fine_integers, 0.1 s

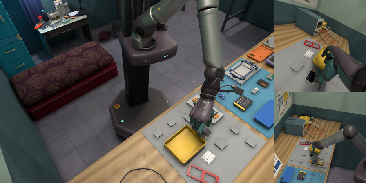R 617 47 859, 32 3 -95, 51 -85 15, 33, tips 15 14 108, 16 80 109, 6 43 74, -10 40 66, -21 39 60. Base. Camera 886 -327 1550, -62 21 -76, 34 94 -2
61707,4732,85871,29196,8416,4999,3266,1549,1390,10827,1568,7976,10930,640,4336,7435,-1008,4007,6610,-2111,3915,5950,0,0,0

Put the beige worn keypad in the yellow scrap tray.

55965,8144,85840,30263,6930,3583,3294,1554,1375,10816,1611,7960,10933,642,4337,7445,-1018,4024,6545,-2123,3936,5930,-9,1,0
